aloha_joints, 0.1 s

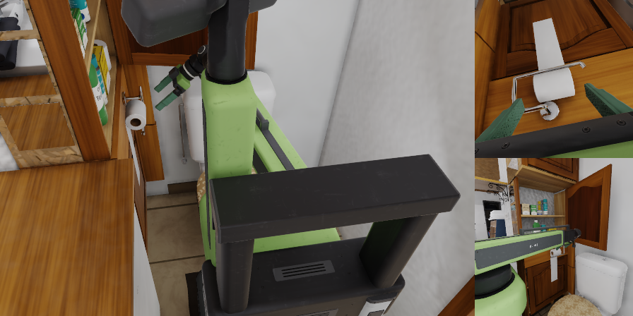R joints -11 121 48 -82 -83, 679 311 381, 0 75 -66, -100 0 0, 110. Torso joints 549. Camera -589 261 1275, 70 -15 -70, -18 -98 3
[-0.185, 0.121, 0.846, -1.435, -1.446, 1.00, 0.549]

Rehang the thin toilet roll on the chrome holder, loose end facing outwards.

[-0.184, 0.121, 0.848, -1.435, -1.446, 1.00, 0.522]
